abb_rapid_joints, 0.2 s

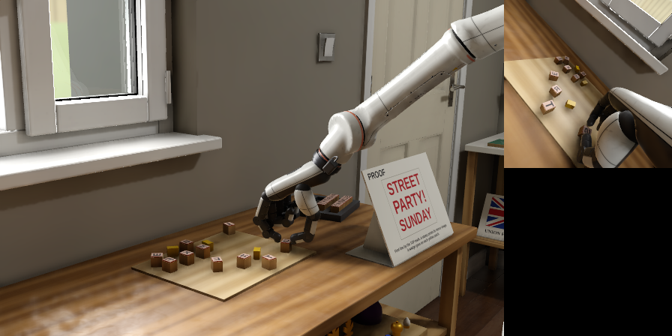R joints 5 13 118 15 15 -29, 643 -9 774, -1 -1 -100, 100 6 -1, 8, tips 24 46 154, 25 87 157, 9 62 99, -14 58 88, -31 57 80. Torso joints 349. Base. Camera 179 1162 1218, 42 -88 -21, -90 -43 1
MoveAbsJ [4.5,13.0,117.9,15.3,15.4,-29.0], vmax, fine, tool0;
g_MoveTo 7.8;
Set_thumb [24.3,45.7,154.5];
Set_index [24.9,87.3,156.8];
Set_middle [9.3,62.2,99.3];
Set_ring [-14.0,58.4,88.0];
Set_little [-30.8,56.7,79.5];
Set_torso [349.4];
Set_base [0.0,0.0,0.0];

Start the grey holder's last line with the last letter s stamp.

MoveAbsJ [5.4,12.7,117.1,21.2,17.9,-39.2], vmax, fine, tool0;
g_MoveTo 7.5;
Set_thumb [24.4,45.9,154.5];
Set_index [24.7,87.0,156.7];
Set_middle [9.3,62.5,102.4];
Set_ring [-14.0,57.7,89.9];
Set_little [-30.8,56.6,81.5];
Set_base [0.0,-0.1,0.0];
